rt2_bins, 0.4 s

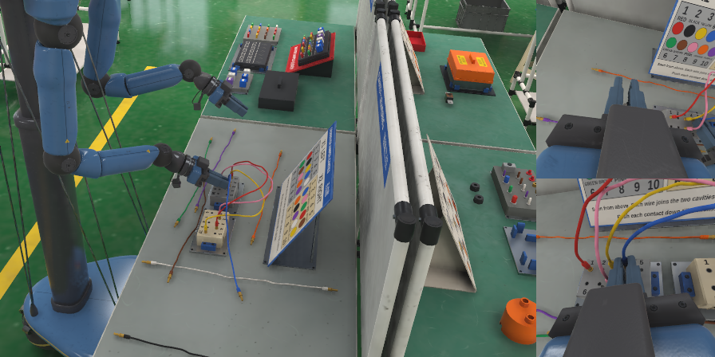R 462 3 80, 88 15 -46, 17 -98 0, 8. L 480 249 218, 82 0 -58, 0 -100 0, 12. Base. Camera 715 -1574 1189, -6 83 -56, 99 11 6

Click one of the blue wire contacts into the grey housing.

0 128 128 120 127 129 128 254 128 128 128 128 128 128 222 128 128 128
